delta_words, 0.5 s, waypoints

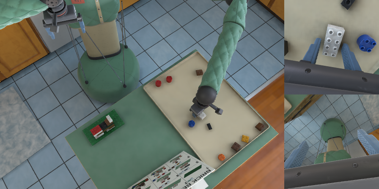R -316 886 660, 0 100 0, -97 0 -22, 110. L 246 1311 480, 0 100 0, -75 0 -66, 47. Camera 1335, -3 91 40, 100 3 0

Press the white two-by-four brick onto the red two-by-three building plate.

R right 0 L down 1 away 1 tipaway 0 close 40
